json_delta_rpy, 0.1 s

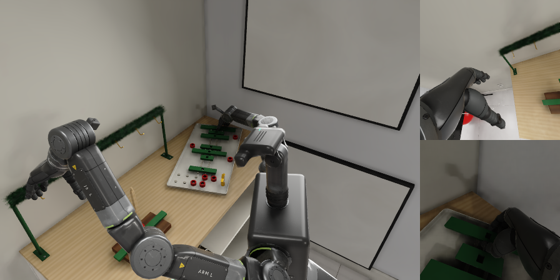R 387 -866 25, 42 0 -91, -1 -100 0, 14, tips 15 27 124, 15 66 125, 7 45 63, -10 42 56, -22 42 51. L 594 202 479, 0 0 -100, -100 0 0, 96, tips 15 12 123, 21 -106 124, 4 -106 125, -13 -107 122, -28 -104 102. Base. Camera 90 654 1031, 18 -79 -58, -98 -21 -2

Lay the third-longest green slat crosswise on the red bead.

{"right": {"position": {"x": 0.1, "y": 0.7, "z": 9.9}, "grip": 0.01, "ring": {"ring_x": 0.4, "ring_y": 1.7, "ring_z": -0.8}}}
